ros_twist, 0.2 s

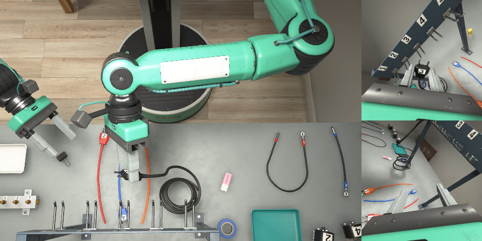R 597 -266 306, 68 61 -40, 68 -35 64, 71. L 696 -78 437, 80 -4 -60, -53 -51 -68, 34. Camera 777 19 1112, -26 3 -96, 7 100 1

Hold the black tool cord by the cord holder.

right_twist: {linear: {x: 0.017, y: 0.039, z: -0.042}, angular: {x: 0.42, y: 0.01, z: -0.10}}
right_gripper: {position: 0.071}
left_twist: {linear: {x: -0.002, y: -0.018, z: 0.016}, angular: {x: -0.36, y: -0.11, z: 0.23}}
left_gripper: {position: 0.000}
